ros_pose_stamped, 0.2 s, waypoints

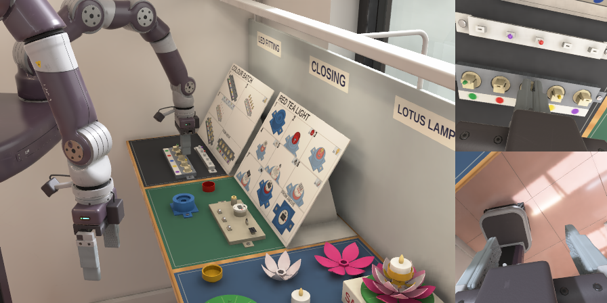R 367 -278 161, 1 0 -100, 0 -100 0, 94. L 357 512 44, -1 -1 -100, 40 -91 0, 4. Base. Camera 705 -1041 700, -12 91 -39, 99 13 -2
right_pose: {position: {x: 0.3673, y: -0.2785, z: 0.1605}, orientation: {x: 1.000, y: 0.001, z: 0.004, w: 0.002}}
right_gripper: {position: 0.0940}
left_pose: {position: {x: 0.3566, y: 0.5124, z: 0.0442}, orientation: {x: 0.978, y: 0.206, z: -0.005, w: 0.002}}
left_gripper: {position: 0.0036}
base: {forward: 0.0000, left: 0.0000, turn_left: 0.000}

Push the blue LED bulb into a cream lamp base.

right_pose: {position: {x: 0.3673, y: -0.2790, z: 0.1602}, orientation: {x: 1.000, y: 0.000, z: 0.000, w: 0.000}}
left_pose: {position: {x: 0.3566, y: 0.5124, z: 0.0402}, orientation: {x: 0.978, y: 0.206, z: -0.005, w: 0.002}}
left_gripper: {position: 0.0000}
